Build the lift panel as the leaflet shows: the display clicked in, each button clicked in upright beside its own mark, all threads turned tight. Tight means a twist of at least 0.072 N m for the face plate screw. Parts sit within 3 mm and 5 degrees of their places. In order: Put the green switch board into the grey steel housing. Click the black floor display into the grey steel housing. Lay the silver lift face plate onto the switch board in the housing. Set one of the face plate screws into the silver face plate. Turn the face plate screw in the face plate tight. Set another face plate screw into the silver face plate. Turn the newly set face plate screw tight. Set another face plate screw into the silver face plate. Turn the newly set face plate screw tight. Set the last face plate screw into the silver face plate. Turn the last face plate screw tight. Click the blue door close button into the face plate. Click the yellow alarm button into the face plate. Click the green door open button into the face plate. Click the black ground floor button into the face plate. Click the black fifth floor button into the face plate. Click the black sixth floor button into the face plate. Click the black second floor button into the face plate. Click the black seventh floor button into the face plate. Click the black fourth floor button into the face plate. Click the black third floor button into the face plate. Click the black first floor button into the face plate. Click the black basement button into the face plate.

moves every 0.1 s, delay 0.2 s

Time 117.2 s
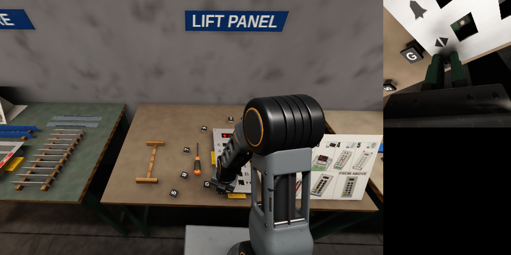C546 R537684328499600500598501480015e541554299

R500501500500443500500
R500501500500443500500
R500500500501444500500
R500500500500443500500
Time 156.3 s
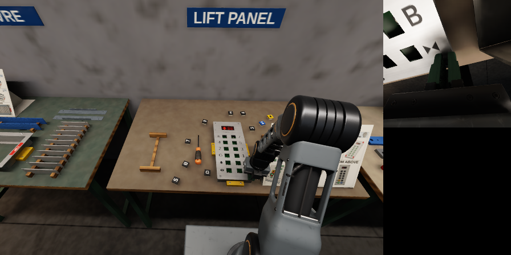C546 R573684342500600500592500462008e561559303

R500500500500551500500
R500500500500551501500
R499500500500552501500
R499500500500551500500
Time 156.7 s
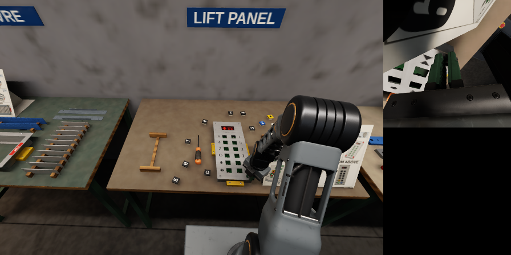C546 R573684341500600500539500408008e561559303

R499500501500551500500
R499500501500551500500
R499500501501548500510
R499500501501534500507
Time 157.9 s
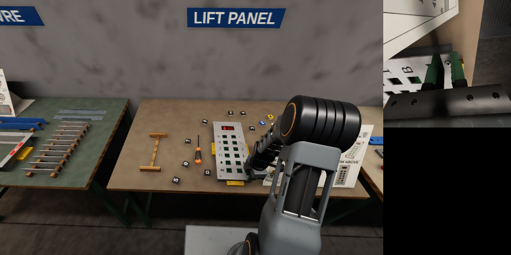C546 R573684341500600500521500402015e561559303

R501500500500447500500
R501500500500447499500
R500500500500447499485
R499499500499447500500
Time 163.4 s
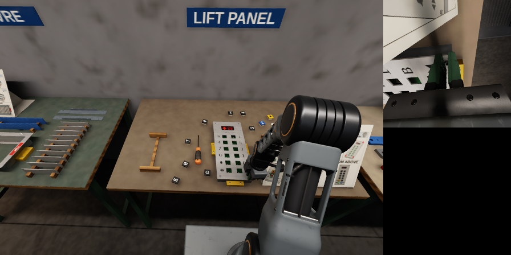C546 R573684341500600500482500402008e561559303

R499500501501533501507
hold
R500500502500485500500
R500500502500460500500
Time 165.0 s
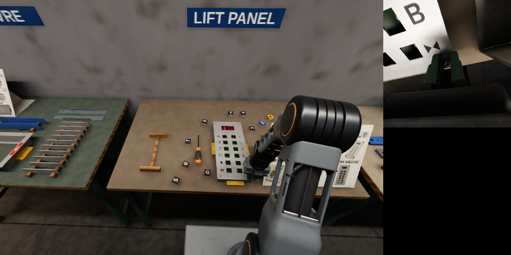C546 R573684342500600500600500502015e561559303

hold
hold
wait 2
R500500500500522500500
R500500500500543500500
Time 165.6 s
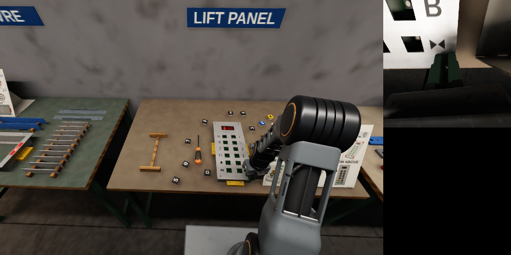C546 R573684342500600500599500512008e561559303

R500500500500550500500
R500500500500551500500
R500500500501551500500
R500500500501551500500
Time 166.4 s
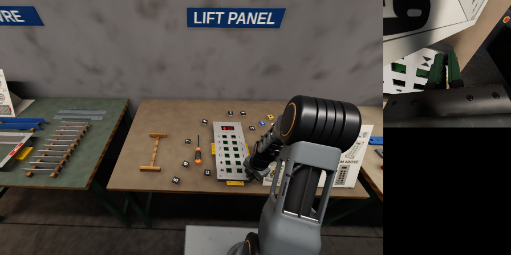C546 R573684341500600500530500405008e561559303

R499500501501550500500
R500500501501548500510
R500500501501533500507
hold
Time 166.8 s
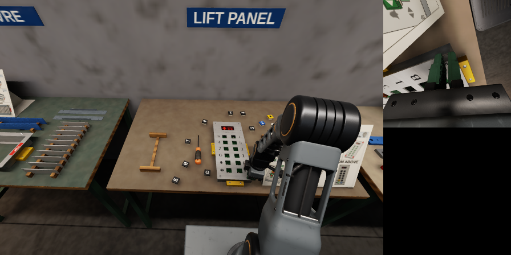C546 R573684341500600500456500410008e561559303

R500500501500484500500
R499500500500460500500
R500500500500450500500
R500500500500448500500
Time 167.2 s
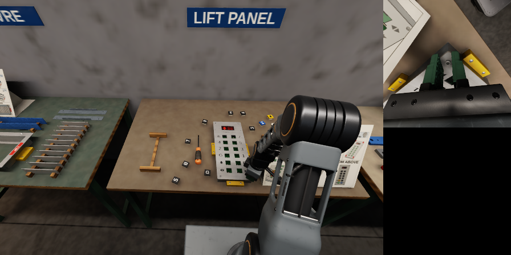C546 R573684341500600500454500411015e561559303

R500500500500447500500
R500500500500447500500
R500500500500447500500
R500500500500447500500
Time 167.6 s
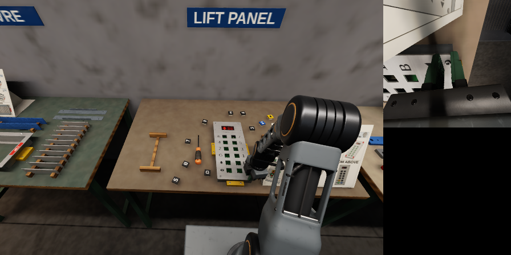C546 R573684341500600500531501405015e561559303

R500500500500447499500
R500499500500448499485
R500499500499447500500
R500500500499451500500
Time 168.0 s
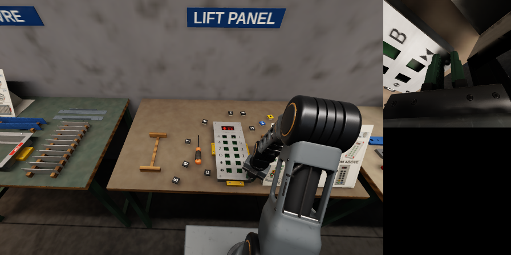C546 R573684341500600500590500456015e561559303

R500501500500470500500
hold
R500501500500499500500
hold
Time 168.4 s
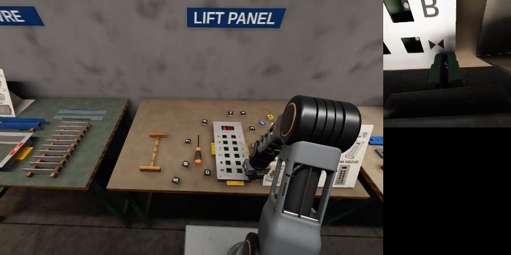C546 R573684342500600500599500512007e561559303

hold
hold
R500501500500522500500
R500501500500543500500
R500501500500551500500
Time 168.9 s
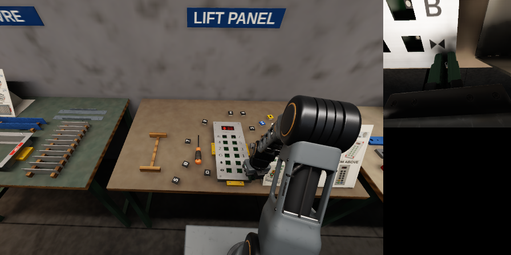C546 R573684342500600500600500499007e561559303

R500501500500553500500
R500501500500552500500
R500501500500551500500
R500501500501552500500
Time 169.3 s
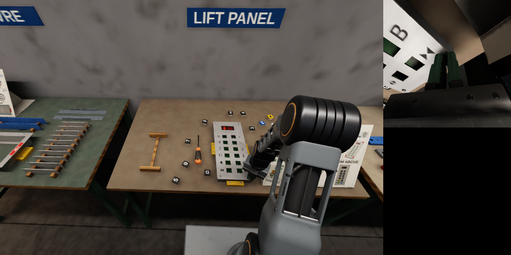C546 R573684342500600500572500430007e561559303

R500501500501552500500
R500501501500552501500
R499501501500552501500
R499501501501551500500
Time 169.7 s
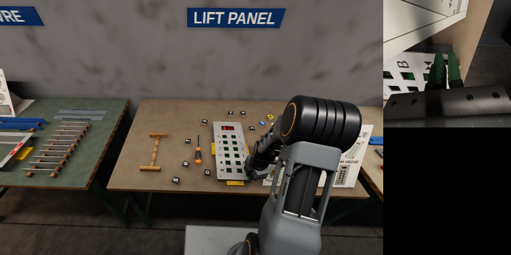C546 R573684341500600500502500400007e561559303

R499501501501549500510
R500501501500534500508
hold
R500501501501485500500
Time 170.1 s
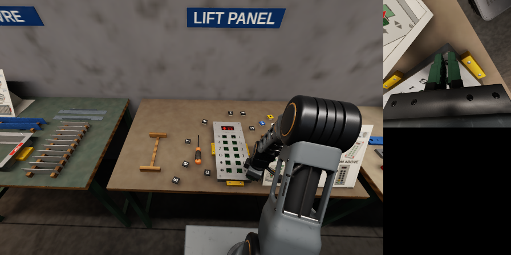C546 R573684341500600500440500420007e561559303

R500501501501460500500
R500500501500449500500
R500499500500448500500
R500500500500448500500
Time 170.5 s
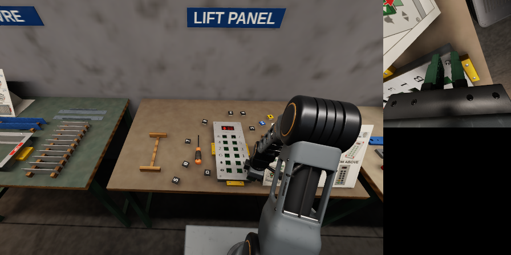C546 R573684342500600500482500402015e561559303

R500500500500448500500
R500500500500447500500
R500500500500447499500
R500500500500447499500
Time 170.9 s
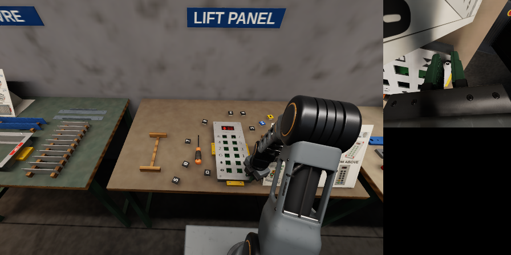C546 R573684341499600500557501418015e561559303

R500500500500447500485
R500500500500447500500
R500500500500451500500
R500500500500470500500
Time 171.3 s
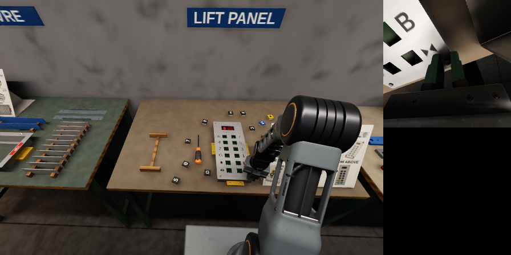C546 R573684341500600500599500484015e561559303

R500500500500489500500
hold
hold
hold
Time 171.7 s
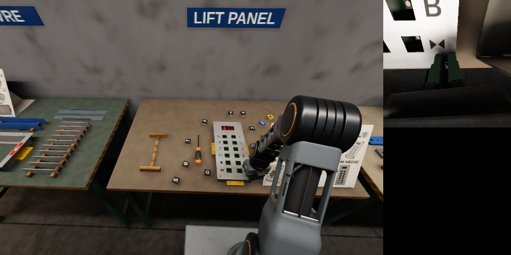C546 R573684341499600500599501512008e561559303

hold
R500500500500522500500
R500500500500543500500
R500500500500551500500
R500500500500551500500
R500500500500551500500
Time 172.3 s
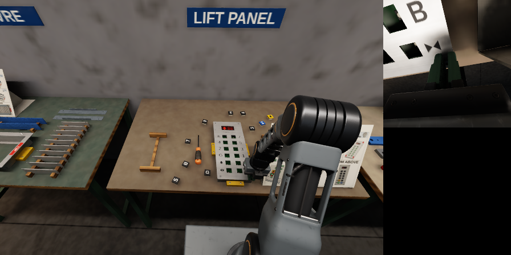C546 R573684341500600500596500471008e561559303

R500500500500551501500
R500500500500551501500
R500500500500552500500
R500500501500551500500
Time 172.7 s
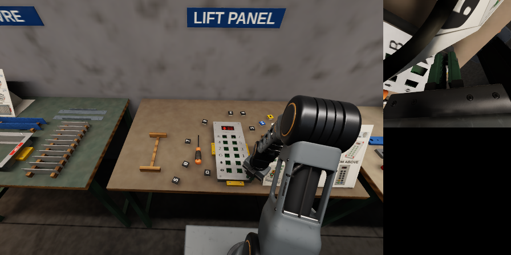C546 R573684341500600500548500412008e561559303

R500500501500551500500
R500500501500551500500
R500500501501548500510
R500500501501534500507
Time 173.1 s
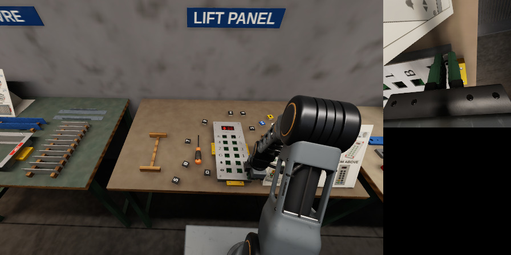C546 R573684341500600500473500404008e561559303

hold
R500500501500484500500
R500500501500460500500
R500500500500449500500
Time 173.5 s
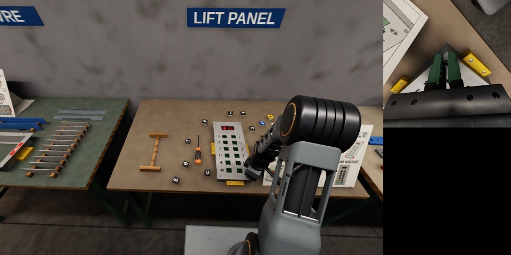C546 R573684341500600500440500420015e561559303

R500500500500447500500
R500500500500447500500
R500500500500447500500
R500500500500448500500
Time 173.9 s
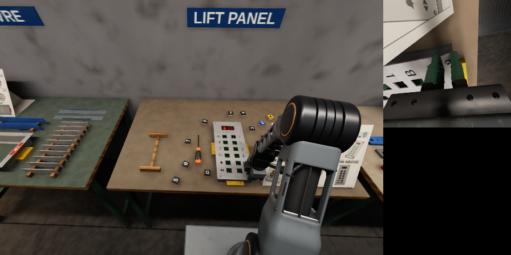C546 R573684342500600500512500401015e561559303

R500500500500447500500
R500500500500447500500
R500500500500447500485
R500500500500448499500
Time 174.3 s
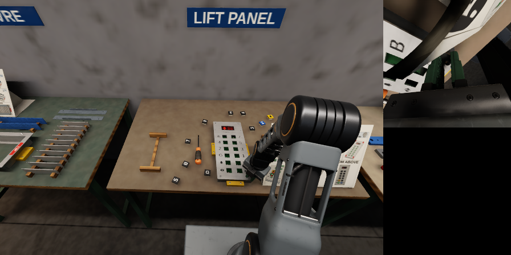C546 R573684342500600500579500439015e561559303

R500500500500451499500
R500500500500470500500
R500500500500489500500
hold
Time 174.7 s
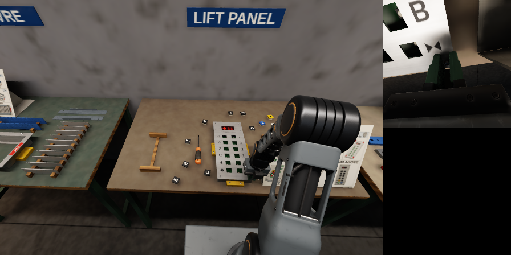C546 R573684342500600500600500508008e561559303

hold
hold
hold
R500500500500522500500
R500500500500543500500
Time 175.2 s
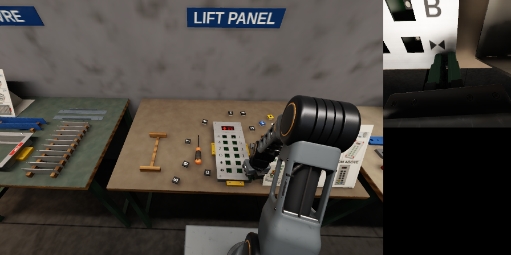C546 R573684342500600500599500512008e561559303

R500500500500550500500
R500500500500551501500
R500500500500552501500
R500500500500551500500
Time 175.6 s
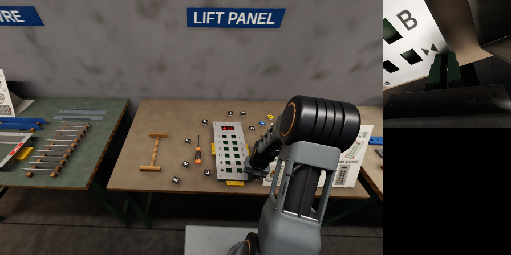C546 R573684342500600500588500453008e561559303

R499500500500551500500
R499500500500551500500
R499500500501551500500
R499500501501551500500
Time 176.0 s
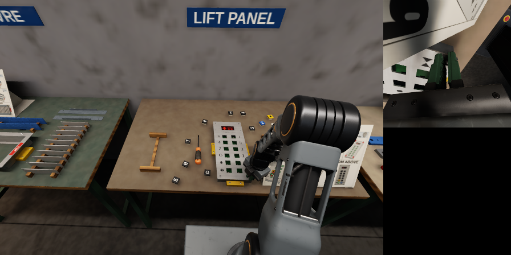C546 R573684341500600500530500405008e561559303

R499500501500551501500
R499500501500548501510
R499500501501534500507
hold
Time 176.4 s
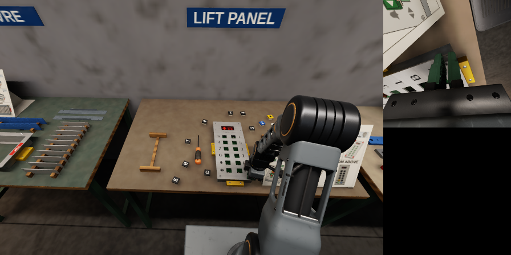C546 R573684341500600500455500411008e561559303

R499500502500484500500
R500500501500460500500
R500500500500449500500
R500499500500447500500
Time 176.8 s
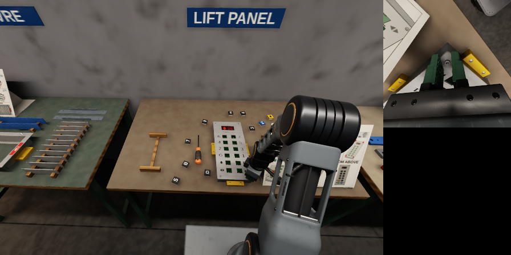C546 R573684342500600500454500411015e561559303

R500500500500448500500
R501500500500448500500
R500500500500447500500
R500500500500447500500
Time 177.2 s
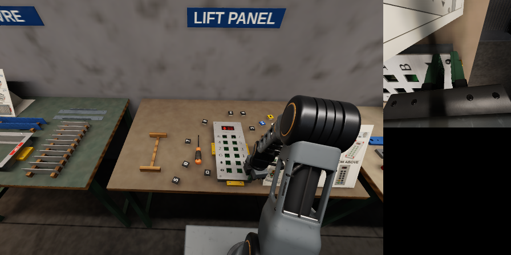C546 R573684342500600500531500405015e561559303

R500500500500447500500
R500500500500447499485
R500500500500448499500
R500500500500451500500
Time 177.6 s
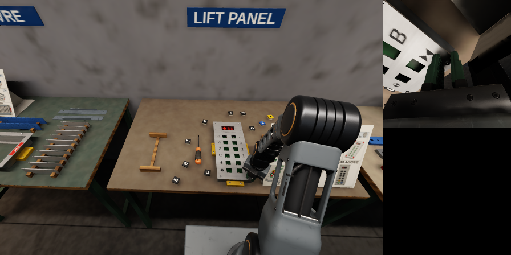C546 R573684342499600500590501456015e561559303

R500500500500469500500
hold
hold
hold
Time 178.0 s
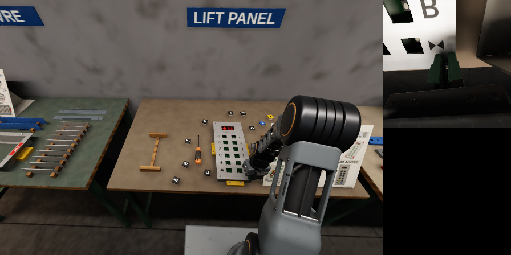C546 R573684342500600500599500512008e561559303

hold
hold
R500500500500521500500
R500500500500543500500
R500500500500550500500
